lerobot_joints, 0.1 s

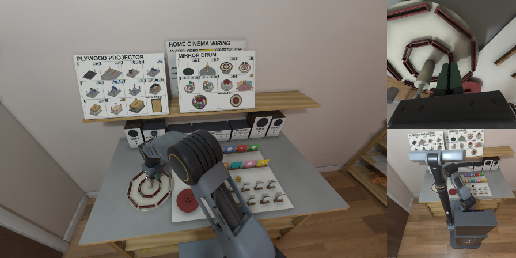R joints -37 39 92 0 49 -9, 465 299 103, 1 0 -100, 71 -70 0, 3. Torso joints 481. Base. Head -6 39. Camera 25 158 740, 77 -8 -63, -10 -100 0
{"j1.pos": -36.6, "j2.pos": 39.0, "j3.pos": 92.1, "j4.pos": -0.2, "j5.pos": 48.7, "j6.pos": -8.7, "grip.pos": 3, "t1.pos": 480.8, "forward.pos": 0.0, "left.pos": 0.0, "turn_left.pos": 0.0, "pan.pos": -5.7, "tilt.pos": 39.1}

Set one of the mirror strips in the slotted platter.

{"j1.pos": -36.6, "j2.pos": 39.0, "j3.pos": 92.1, "j4.pos": -0.2, "j5.pos": 48.7, "j6.pos": -8.6, "grip.pos": 17, "t1.pos": 480.8, "forward.pos": 0.0, "left.pos": 0.0, "turn_left.pos": 0.0, "pan.pos": -5.7, "tilt.pos": 39.1}
